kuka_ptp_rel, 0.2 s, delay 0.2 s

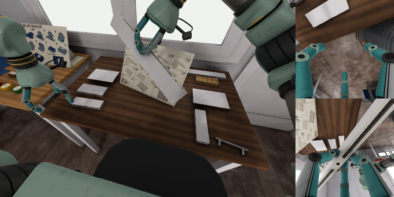R joints 105 5 -67 71 -100 110 71, 468 123 354, -16 51 -85, -83 40 39, 11, tips 0 -23 146, 2 6 145, -10 5 143. L joints 112 87 -90 122 -131 144 -100, 302 444 197, -7 -2 -100, 16 -99 0, 104, tips 0 60 147, 52 -30 147, -52 -30 146. Torso joints 276. Base. Head 13 48. Camera 102 21 529, 65 15 -75, 23 -97 0

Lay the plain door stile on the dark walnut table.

R: PTP_REL {A1 0.87, A2 -0.40, A3 -1.21, A4 -0.70, A5 0.24, A6 0.15, A7 -9.54}
R: GRIP(7.0)
L: GRIP(104.7)
